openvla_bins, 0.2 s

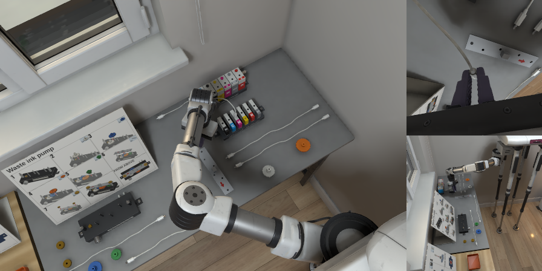R -16 24 1220, -4 58 81, 91 37 -22, 11. Base. Camera 1245, -8 -38 -92

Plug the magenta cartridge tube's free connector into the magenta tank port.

150 105 117 157 139 120 0 128 128 128
